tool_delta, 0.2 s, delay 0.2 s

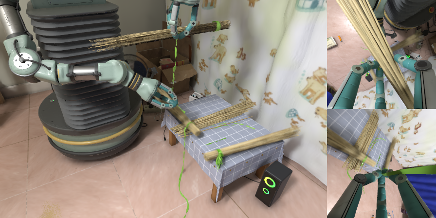R 30 421 669, 83 56 0, 28 -42 -86, 0, tips 0 -6 147, 6 4 148, -4 2 147. L 40 163 675, -18 98 6, -47 -14 87, 28, tips 0 41 147, 8 -10 147, -8 -10 147. Camera 834, -1 56 83, 100 2 0

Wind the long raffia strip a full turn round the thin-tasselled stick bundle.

R521472459512530514555t500534473i460476456m538478458 L500500499500500500485t500470490i487520488m515517488
